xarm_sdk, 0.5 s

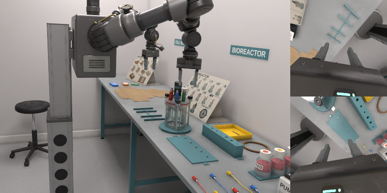R 463 -234 312, 0 0 -100, 86 -50 0, 59. L 455 306 308, 0 0 -100, -92 -39 0, 60. Base. Camera -116 -1385 552, 30 92 -24, 95 -30 5
right.set_servo_cartesian([463.2, -234.0, 312.4, -180.0, 0.1, 59.9])
right.set_gripper_position(456)
left.set_servo_cartesian([454.7, 306.3, 307.8, 179.9, 0.0, -67.1])
left.set_gripper_position(463)
base.move(0.0, 0.0, 0.0)

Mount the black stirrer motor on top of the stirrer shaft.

finish()
